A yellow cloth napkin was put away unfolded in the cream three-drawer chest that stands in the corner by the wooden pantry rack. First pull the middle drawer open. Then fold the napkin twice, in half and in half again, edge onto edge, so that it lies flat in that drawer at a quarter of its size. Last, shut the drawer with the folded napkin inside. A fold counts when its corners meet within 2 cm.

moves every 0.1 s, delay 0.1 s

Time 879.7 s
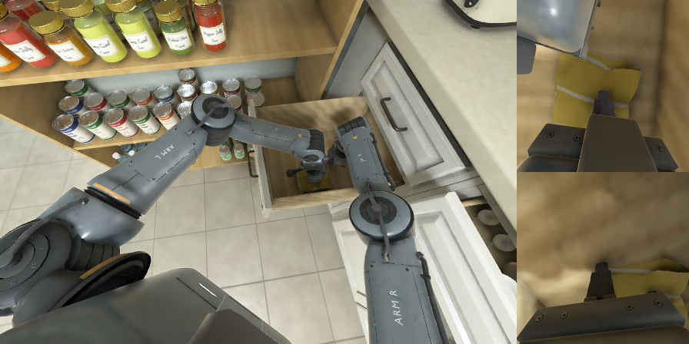C569 R582682331505600506485507401000e559588258 L561685313532595502498502400000e471587315 E531569

R498490499500499500540
R498492498500499501540
R496495497499499502540
R495496496499499502540
R494497497499499502531
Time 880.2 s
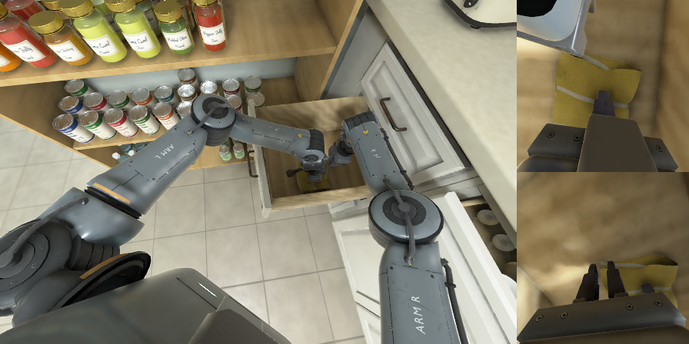C569 R580679330503600505487506401033e564584257 L561685313532595502498502400000e471587315 E531569

R496497497499499501500
R495497497499498501500
R496497497499499501500
R498498497499500501500
hold
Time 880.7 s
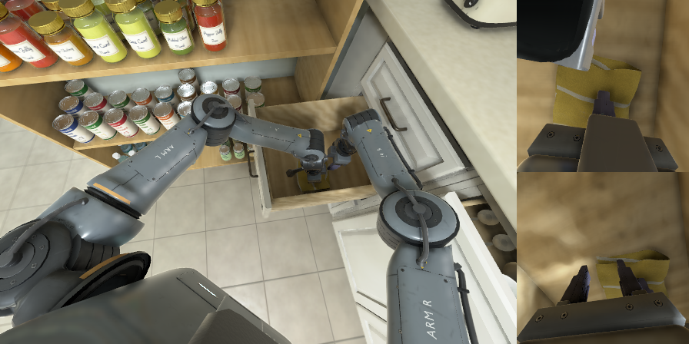C569 R578677328501600504488504401050e566582257 L561685313532595502498502400000e471587315 E531569

hold
hold
R500502499500500500460
R500503498499501500460
R501504497499503500460
R501506497499504499500
